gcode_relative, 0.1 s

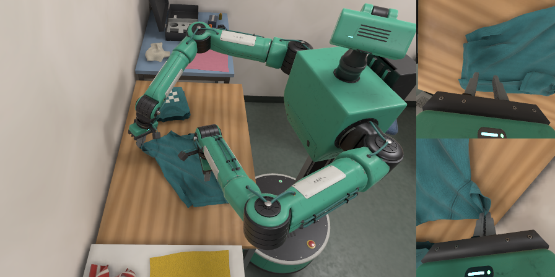R 731 -201 75, 26 0 -96, 82 53 22, 3. L 501 21 97, 1 6 -100, -5 -100 -6, 33. Base. Camera 684 582 999, -20 -62 -76, -97 25 5

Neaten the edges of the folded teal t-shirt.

T1 G91 G1 X0.0 Y0.0 Z0.0 A0.0 B0.0 C0.0 S0.6
T2 G91 G1 X-1.8 Y-20.1 Z-1.8 A0.4 B-0.1 C-0.1 S36.1
